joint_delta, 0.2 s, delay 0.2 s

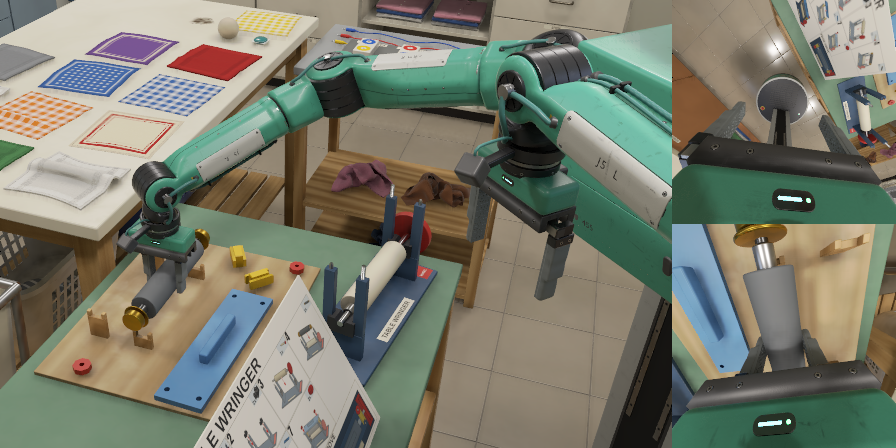R joints 63 56 -82 59 -95 70 -41, 636 -577 86, 0 0 -100, 70 -72 0, 50. L joints 109 29 -82 119 113 -97 92, 421 56 492, 0 0 -100, 0 -100 0, 110. Torso joints 734. Base. Camera 952 572 999, -42 -72 -55, -87 48 4

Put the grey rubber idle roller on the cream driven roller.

R539531510551496552519490 L500500500500499500500500 B500500500
